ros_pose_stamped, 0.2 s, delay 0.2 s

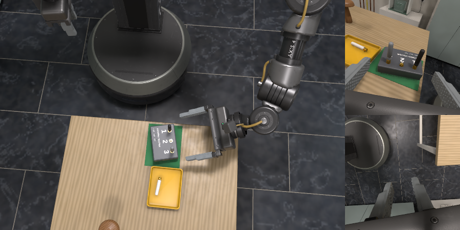R 429 -28 257, -1 0 -100, 99 16 -1, 33. L 631 270 59, 19 -91 -37, -98 -21 0, 110. Camera 838 244 910, -30 -2 -95, -8 100 0
right_pose: {position: {x: 0.4290, y: -0.0276, z: 0.2573}, orientation: {x: -0.649, y: -0.760, z: 0.001, w: 0.003}}
right_gripper: {position: 0.0331}
left_pose: {position: {x: 0.6315, y: 0.2699, z: 0.0589}, orientation: {x: 0.645, y: -0.521, z: 0.434, w: 0.352}}
left_gripper: {position: 0.1100}

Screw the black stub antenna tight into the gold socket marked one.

right_pose: {position: {x: 0.4291, y: -0.0278, z: 0.2573}, orientation: {x: -0.649, y: -0.760, z: 0.001, w: 0.003}}
left_pose: {position: {x: 0.6252, y: 0.3112, z: 0.0834}, orientation: {x: 0.644, y: -0.522, z: 0.433, w: 0.353}}
